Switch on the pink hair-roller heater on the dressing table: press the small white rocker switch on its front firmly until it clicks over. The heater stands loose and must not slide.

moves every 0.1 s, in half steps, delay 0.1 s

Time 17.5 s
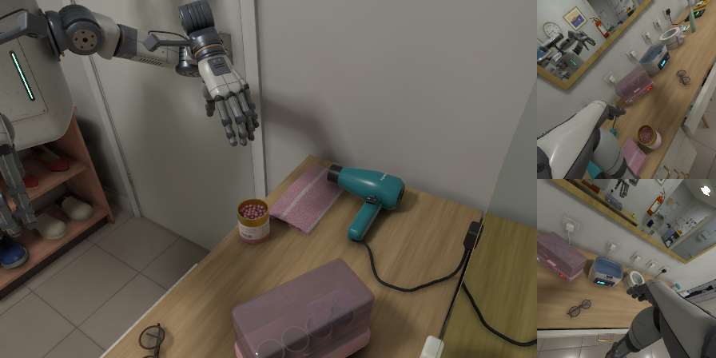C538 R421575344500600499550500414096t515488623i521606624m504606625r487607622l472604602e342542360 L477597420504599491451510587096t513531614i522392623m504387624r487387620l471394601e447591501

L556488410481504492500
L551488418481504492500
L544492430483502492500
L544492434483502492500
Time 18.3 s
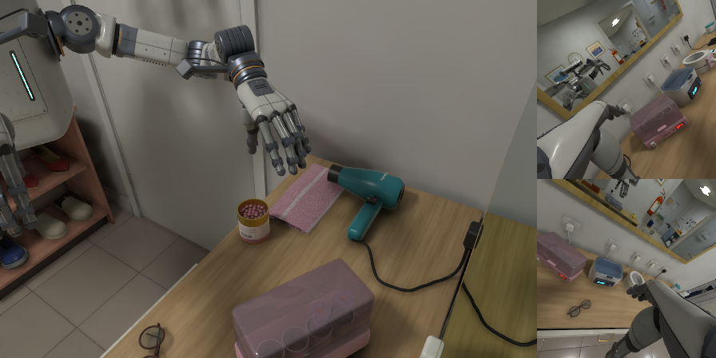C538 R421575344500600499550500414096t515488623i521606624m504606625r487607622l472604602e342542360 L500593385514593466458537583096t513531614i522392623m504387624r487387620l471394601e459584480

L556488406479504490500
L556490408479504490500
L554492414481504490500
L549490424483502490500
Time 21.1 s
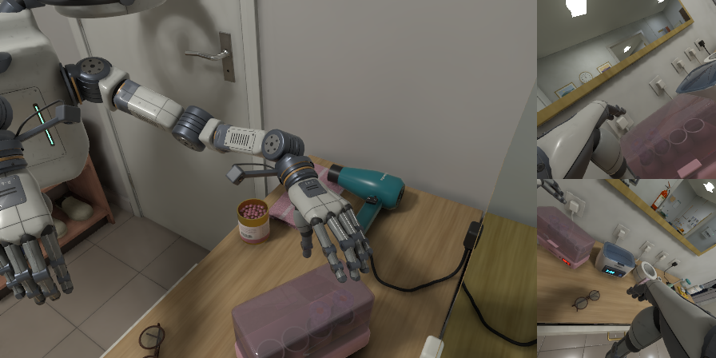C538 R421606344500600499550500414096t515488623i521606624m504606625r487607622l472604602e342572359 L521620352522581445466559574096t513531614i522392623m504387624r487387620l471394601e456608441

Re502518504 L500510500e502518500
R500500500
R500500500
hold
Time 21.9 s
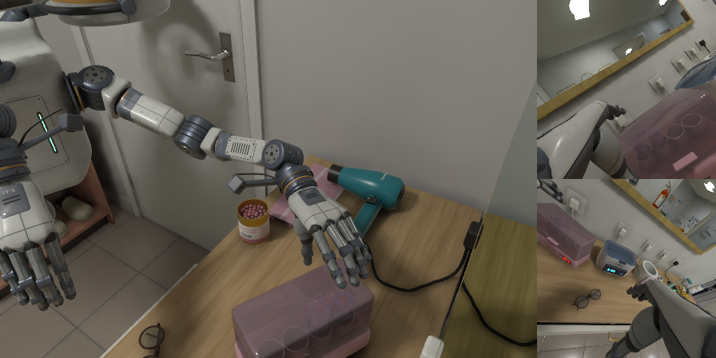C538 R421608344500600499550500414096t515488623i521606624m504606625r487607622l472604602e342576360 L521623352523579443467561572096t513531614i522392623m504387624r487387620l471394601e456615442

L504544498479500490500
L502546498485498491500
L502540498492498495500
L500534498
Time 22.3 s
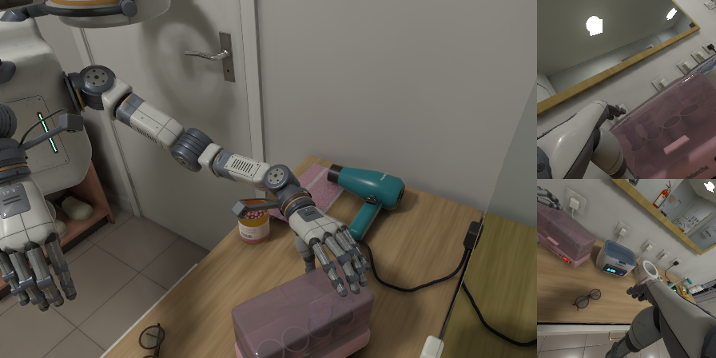C538 R421608344500600500550500414096t515488623i521606624m504606625r487607622l472604602e342576360 L523633352530568433471573561096t513531614i522392623m504387624r487387620l471394601e453623442

L500530500i500496498
L498532500502502500500i499495498
L500536498i499494497m500504502
L500536498m500509503r499503501
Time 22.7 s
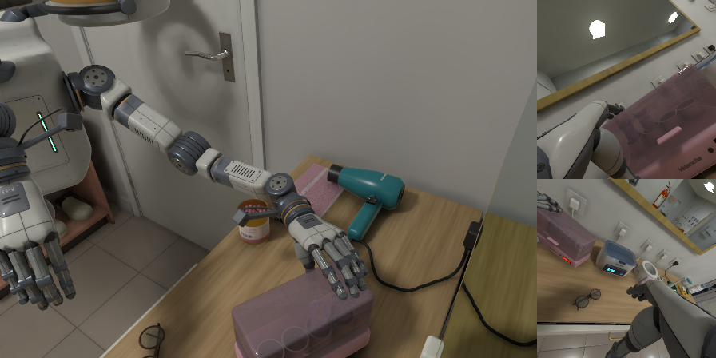C538 R421608344500600499550500414096t515488623i521606624m504606625r487607622l472604602e342576360 L523636352531565431472576559096t513531614i522384620m504382623r487385619l471394601e451625441

L498536498i499501501m500515505r499508503
Li499505503m500517505r499513505
Lm500517504r500515505
L500534498510500505500r500516505
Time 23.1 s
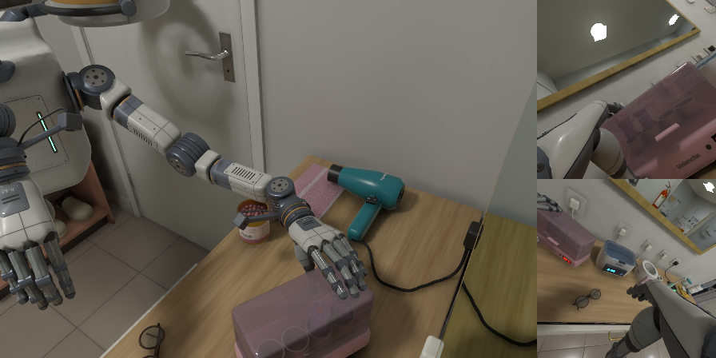C538 R420608344500600499550499414096t515488623i521606624m504606625r487607622l472604602e342576359 L523637352532564430473577558096t513531614i521382619m504380622r486384618l471394601e450625440

Lr500516505
Lt500498501r500508503
Lt501491505r500502501
Lt502484508
Lr501506503
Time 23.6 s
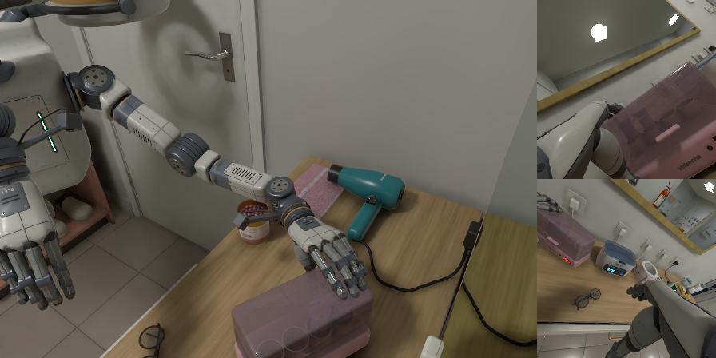C538 R420608344500600499550499414096t515488623i521606624m504606625r487607622l472604602e342576359 L523637352532564430473577558096t513528616i521384619m503382622r486384618l471394601e450625440

L500534498t500485506r502511504
Lt499478507r502515505
Lt499474508r501516505
Lt499475507r501516505
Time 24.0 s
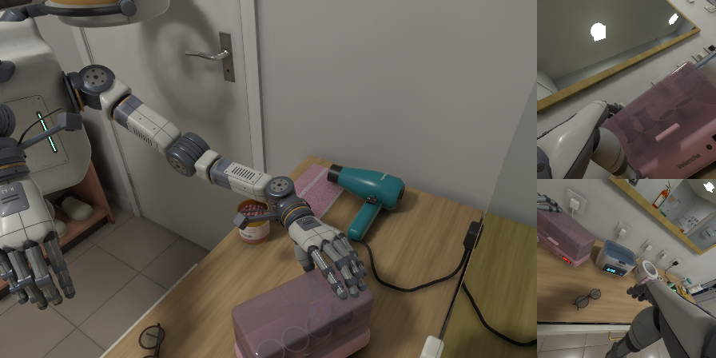C538 R420608344500600499550499414096t515488623i521606624m504606625r487607622l472604602e342576359 L523637352532564430473577558096t514519620i521383619m504381622r487384618l471394601e450625440

Lt498476506r500516505
hold
hold
L498526498511500507500t502495502i500514506r501511504l501502501
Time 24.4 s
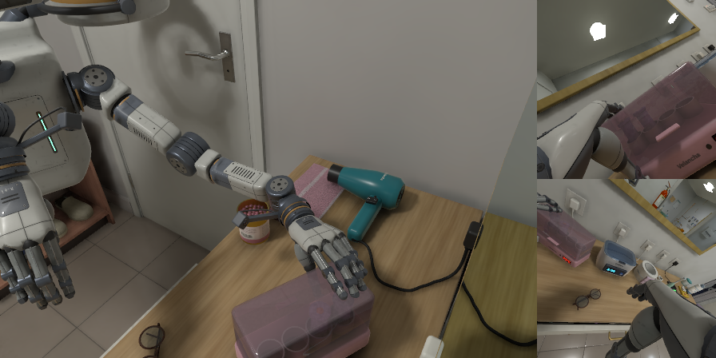C538 R420608344500600499550499414096t515488623i521606624m504606625r487607622l472604602e342576359 L523637353532565431473576559096t514516621i521383619m504381622r487384618l471394601e450625440

L498518500517500510500t502494502i499516507m500518504r501513504
L498506504515502511500t503500500i499517506m500519503r501513504
L496490506513502509500t501502500i499516506m500519503r501512503
L496468506t500502500i500516505m501518503r501511503
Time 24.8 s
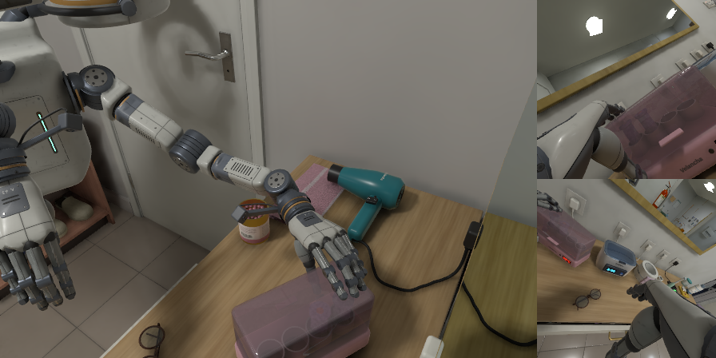C538 R421608344500600499550500414096t515488623i521606624m504606625r487607622l472604602e342576359 L523635353530569434471573562096t515510623i521389622m504387624r487390620l473398604e452624442

L497448508508500503500
L495422516r500498500
L490408525502500502500i500493499m500493500r499494499
L485424531i500490498m499490499r499494498
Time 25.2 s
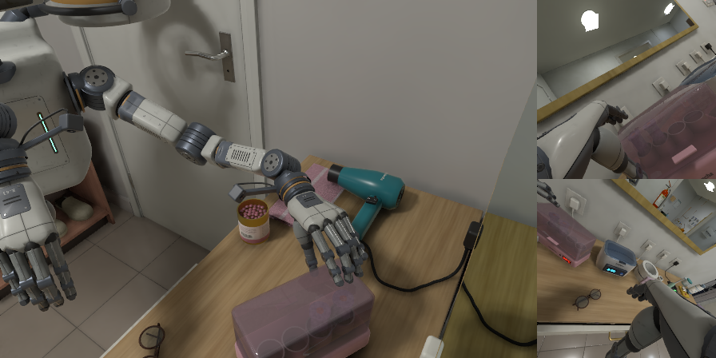C538 R421608344500600500550500414096t515488623i521606624m504606625r487607622l472604602e342576360 L522623355528572437470569566092t516512623i521405627m505405626r488399623l473398604e456621446

L485448531m499491499
L490474519i500496499
hold
hold
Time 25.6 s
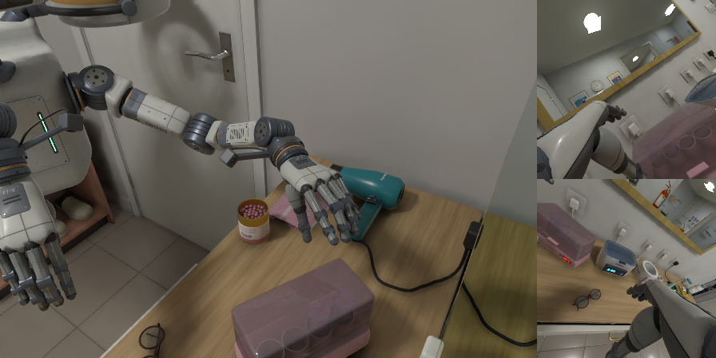C538 R421608344500600499550500414096t515488623i521606624m504606625r487607622l472604602e342576360 L519611361527573437469569566096t516512623i521396625m504394626r487394621l473398604e458619452

L500502500
hold
hold
hold
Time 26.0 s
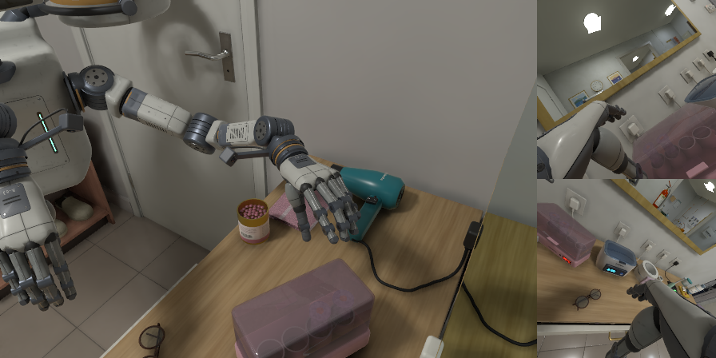C538 R421608344500600499550500414096t515488623i521606624m504606625r487607622l472604602e342576360 L519611361527573437469569566096t516512623i521394624m504394626r487394621l473398604e458619453

hold
hold
hold
hold
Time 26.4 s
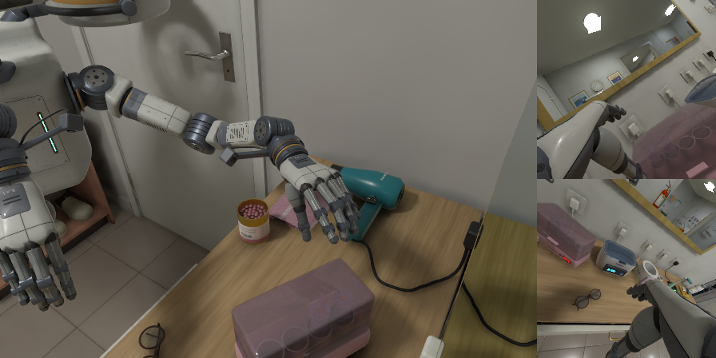C538 R421608344500600500550500414096t515488623i521606624m504606625r487607622l472604602e342576360 L519611361527573437469569566096t516512623i521394624m504394626r487394621l473398604e458619453

hold
hold
hold
hold
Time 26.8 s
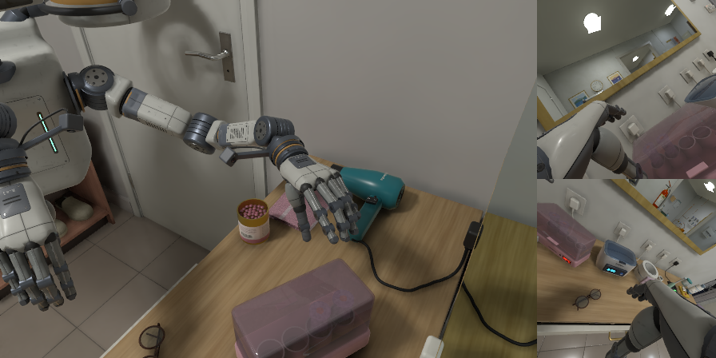C538 R421608344500600499550500414096t515488623i521606624m504606625r487607622l472604602e342576360 L519611361527573437469569566096t516512623i521394624m504394626r487394621l473398604e458619453

hold
hold
hold
hold
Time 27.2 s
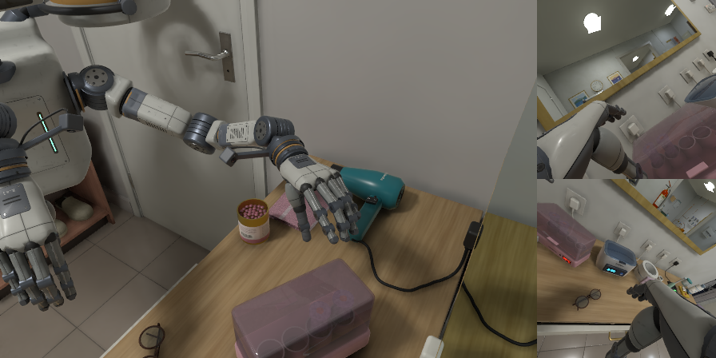C538 R421608344500600499550500414096t515488623i521606624m504606625r487607622l472604602e342576360 L519611361527573437469569566096t516512623i521394624m504394626r487394621l473398604e458619453

done
